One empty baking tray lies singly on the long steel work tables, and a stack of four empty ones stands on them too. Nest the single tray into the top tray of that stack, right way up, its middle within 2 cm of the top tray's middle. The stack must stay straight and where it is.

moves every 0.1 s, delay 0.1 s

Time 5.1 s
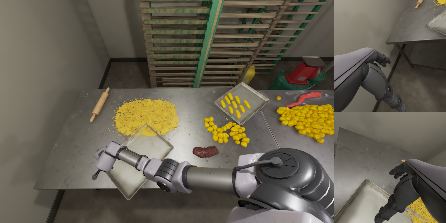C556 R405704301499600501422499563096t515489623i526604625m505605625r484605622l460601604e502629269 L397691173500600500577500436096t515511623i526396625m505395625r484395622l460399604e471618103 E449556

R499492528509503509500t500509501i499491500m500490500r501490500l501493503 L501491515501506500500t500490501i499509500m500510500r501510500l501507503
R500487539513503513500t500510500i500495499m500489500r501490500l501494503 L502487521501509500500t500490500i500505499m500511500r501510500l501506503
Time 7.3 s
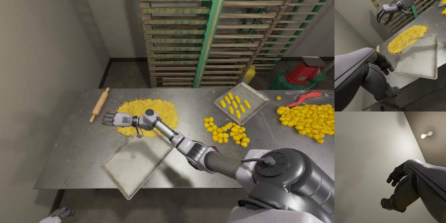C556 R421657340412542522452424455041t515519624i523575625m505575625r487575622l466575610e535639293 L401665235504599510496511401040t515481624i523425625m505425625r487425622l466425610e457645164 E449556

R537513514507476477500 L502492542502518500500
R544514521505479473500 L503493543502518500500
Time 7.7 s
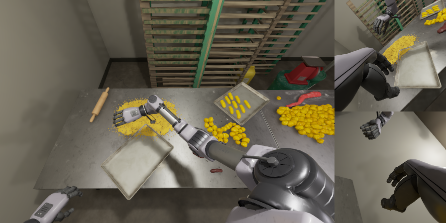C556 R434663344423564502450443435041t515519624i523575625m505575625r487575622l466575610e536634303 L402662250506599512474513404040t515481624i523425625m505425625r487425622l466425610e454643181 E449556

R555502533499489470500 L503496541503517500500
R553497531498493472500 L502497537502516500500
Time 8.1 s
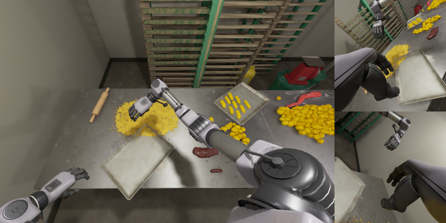C556 R457665356455589492443464426041t515519624i523575625m505575625r487575622l466575610e536624315 L404661267510599513452516414040t515481624i523425625m505425625r487425622l466425610e450636199 E449556

R536491518498499482500 L502499524502510501500
R530492514498500485500 L502500519502508500500
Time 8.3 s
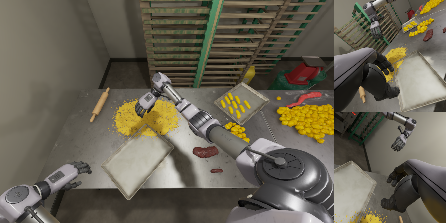C556 R469663362472596489439474425041t515519624i523575625m505575625r487575622l466575610e536619320 L404660274511599513442517420040t515481624i523425625m505425625r487425622l466425610e447631208 E449556

R524492511498500489500 L501500515501506500500
R517493508498499492500 L500499512501504500500
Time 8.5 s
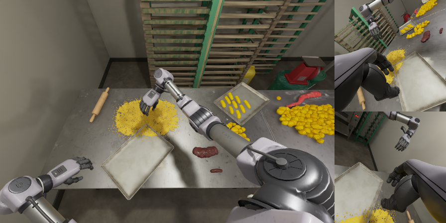C556 R474662364480597489437478426041t515519624i523575625m505575625r487575622l466575610e536617321 L405661277512598514439518423040t515481624i523425625m505425625r487425622l466425610e447629209 E449556

R511496505499500494500 L500500507500503500500
R505498502 L500500503
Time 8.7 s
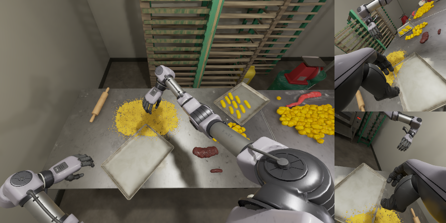C556 R479661366487598487436481426041t515519624i523575625m505575625r487575622l466575610e536615323 L405660280512598514436518425040t515481624i523425625m505425625r487425622l466425610e445627213 E449556

hold
hold
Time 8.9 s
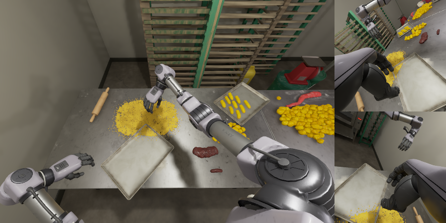C556 R480660366488598487435482426041t515519624i523575625m505575625r487575622l466575610e536615323 L405660281512598513435518426040t515481624i523425625m505425625r487425622l466425610e445626213 E449556

hold
hold
R500502500 L500502500
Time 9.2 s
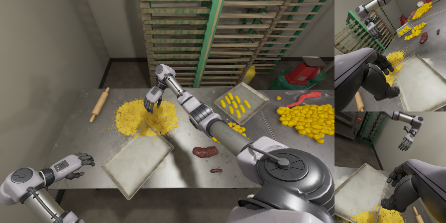C556 R480660366488598487435482426041t515519624i523575625m505575625r487575622l466575610e536615323 L405660281512598513435518426040t515481624i523425625m505425625r487425622l466425610e445626213 E449556

R500506500e499505501 L500506500e500507500
R500510500e499510501 L500511500e500512500
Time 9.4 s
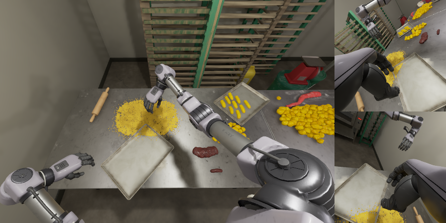C556 R480661366488598487435482426041t515519624i523575625m505575625r487575622l466575610e536615323 L405661281512598513435518426040t515481624i523425625m505425625r487425622l466425610e445627213 E449556

R500515500e499515501 L500515500e500517500
R500517500e499518501 L500517500e500519500
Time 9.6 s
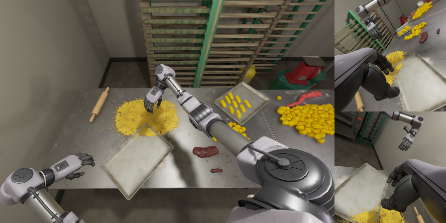C556 R480661366488598487435482426041t515519624i523575625m505575625r487575622l466575610e536616323 L405661281512598513435518426040t515481624i523425625m505425625r487425622l466425610e445627213 E449556

R500522500e499520500 L500521500e500521500
R500525500e498520500 L500525500e500522499
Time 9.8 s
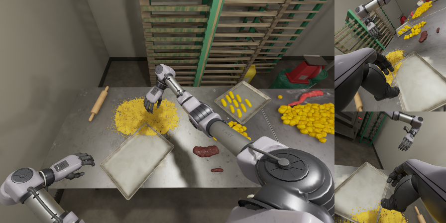C556 R480661366488598487435482426041t515519624i523575625m505575625r487575622l466575610e536615323 L405661281512598513435518426040t515481624i523425625m505425625r487425622l466425610e445626213 E449556

R500526500e498521500 L500526500e500523499
R500523500e499521500 L500523500e500522499
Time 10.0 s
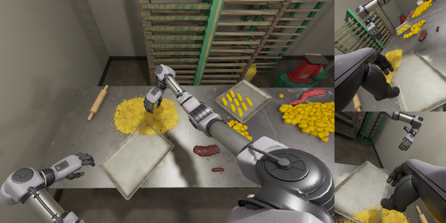C556 R480662366488598487435482426041t515519624i523575625m505575625r487575622l466575610e535616323 L405662281512598513435518426040t515481624i523425625m505425625r487425622l466425610e445627213 E449556

R500522500500500500500e500521500 L500522500e500522500
R500521500e500521500 L500521500e500522500
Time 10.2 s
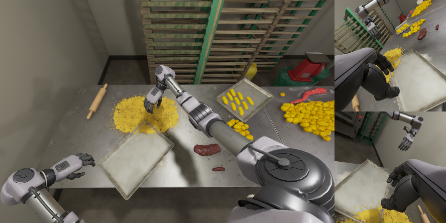C556 R480662366488598487435482426041t515519624i523575625m505575625r487575622l466575610e535616323 L405662281512598513435518426040t515481624i523425625m505425625r487425622l466425610e445628213 E449556

R500521500e500521500 L500521500e500522500
R500522500e500522500 L500522500e500522500
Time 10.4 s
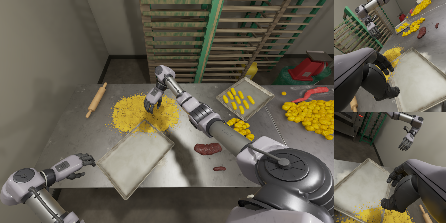C556 R480662366488598487435482426041t515519624i523575625m505575625r487575622l466575610e535615323 L405662281512598513435518426040t515481624i523425625m505425625r487425622l466425610e445626213 E449556

R500521500e500521500 L500521500e500522500
R500522500e500521500 L500522500e500522500
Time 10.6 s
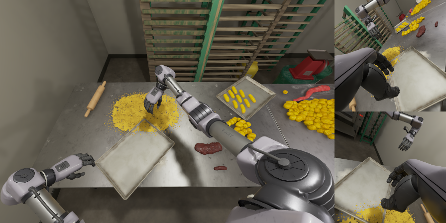C556 R480662366488598487435482426041t515519624i523575625m505575625r487575622l466575610e535616323 L405662281512598513435518426040t515481624i523425625m505425625r487425622l466425610e445627213 E449556

R500521500e500521500 L500521500e500522500
R500521500e500521500 L500521500e500522500
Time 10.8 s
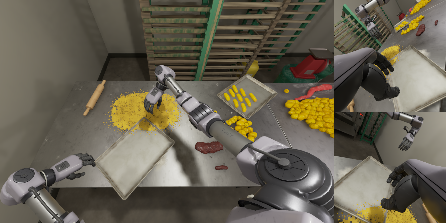C556 R480662366488598487435482426041t515519624i523575625m505575625r487575622l466575610e535616323 L405662281512598513435518426040t515481624i523425625m505425625r487425622l466425610e445628213 E449556

R500520500e500521500 L500520500e500522500
R500521500e500521500 L500522500e500522500
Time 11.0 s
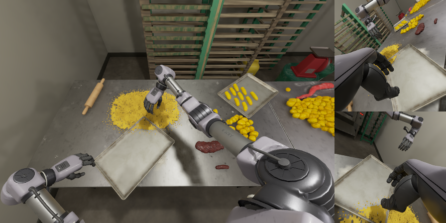C556 R480662366488598487435482426041t515519624i523575625m505575625r487575622l466575610e535615323 L405662281512598513435518426040t515481624i523425625m505425625r487425622l466425610e445626213 E449556

R500521500e500521500 L500522500e500522500
R500522500e500521500 L500521500e500522500
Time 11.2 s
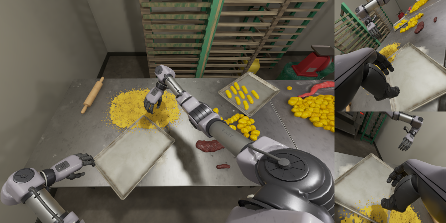C556 R480662366488598487435482426041t515519624i523575625m505575625r487575622l466575610e535616323 L405662281512598513435518426040t515481624i523425625m505425625r487425622l466425610e445628213 E449556

R500521500e500522500 L500520500e500522500
R500522500e500522500 L500522500e500522500
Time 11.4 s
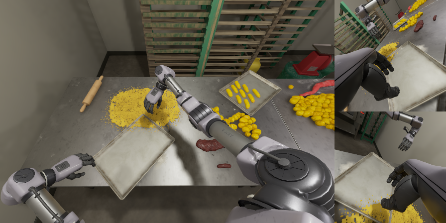C556 R480662366488598487435482426041t515519624i523575625m505575625r487575622l466575610e535616323 L405662281512598513435518426040t515481624i523425625m505425625r487425622l466425610e445628213 E449556

R500521500e500521500 L500522500e500522500
R500523500e499521500 L500523500e500522500
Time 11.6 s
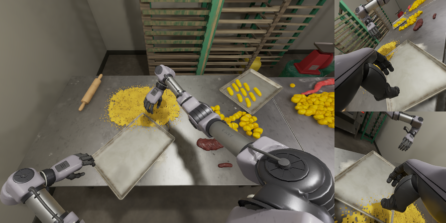C556 R480662366488598487435482426041t515519624i523575625m505575625r487575622l466575610e535616323 L405662281512598513435518426040t515481624i523425625m505425625r487425622l466425610e445628213 E449556

R500521500e500521500 L500520500e500521500
R500522500e500521500 L500521500e500522500
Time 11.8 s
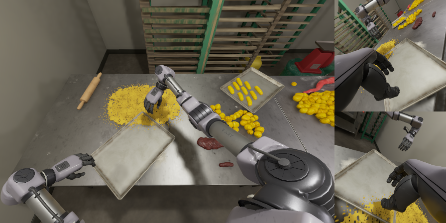C556 R480662366488598487435482426041t515519624i523575625m505575625r487575622l466575610e535616323 L405662281512598513435518426040t515481624i523425625m505425625r487425622l466425610e445628213 E449556

R500520500e500521500 L500520500e500521500
R500520500e500521500 L500521500e500522500
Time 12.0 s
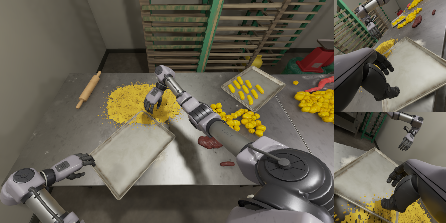C556 R480662366488598487435482426041t515519624i523575625m505575625r487575622l466575610e535616323 L405662281512598513435518426040t515481624i523425625m505425625r487425622l466425610e445628213 E449556

R500521500e500521500 L500522500e500522500
R500522500e500522500 L500522500e500522500
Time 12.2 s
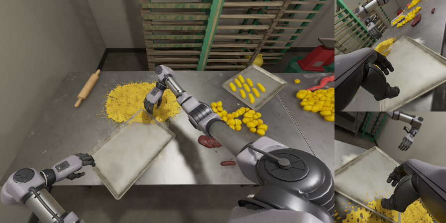C556 R480662366488598487435482426041t515519624i523575625m505575625r487575622l466575610e535616323 L405662281512598513435518426040t515481624i523425625m505425625r487425622l466425610e445628213 E449556

R500522500e500522500 L500521500e500522500
R500522500e500522500 L500521500e500522500
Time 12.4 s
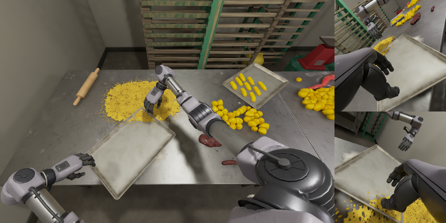C556 R480662366488598487435482426041t515519624i523575625m505575625r487575622l466575610e535616323 L405662281512598513435518426040t515481624i523425625m505425625r487425622l466425610e445628213 E449556

R500521500e500521500 L500521500e500522500
R500522500e500521500 L500522500e500522500
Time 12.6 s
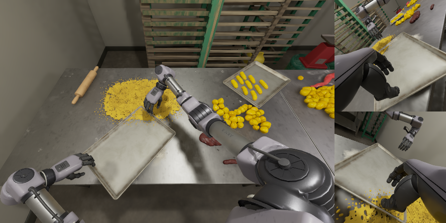C556 R480662366488598487435482426041t515519624i523575625m505575625r487575622l466575610e535616323 L405662281512598513435518426040t515481624i523425625m505425625r487425622l466425610e445628213 E449556

R500520500e500521500 L500521500e500521500
R500518500e501521500 L500518500e500521500
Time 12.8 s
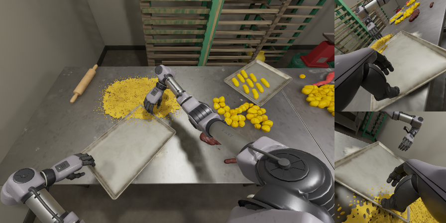C556 R480662366488598487435482426041t515519624i523575625m505575625r487575622l466575610e535616323 L405662281512598513435518426040t515481624i523425625m505425625r487425622l466425610e445627213 E449556

R500514500e502521501 L500514500e500520500
R500509500e501514501 L500509500e500514500
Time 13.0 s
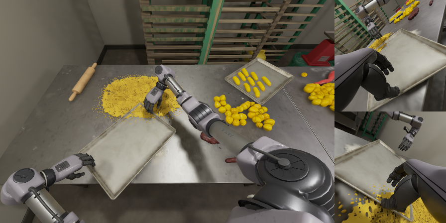C556 R480662366488598487435482426041t515519624i523575625m505575625r487575622l466575610e535615323 L405662281512598513435518426040t515481624i523425625m505425625r487425622l466425610e445626213 E449556

R500506500e500507500
L499502501
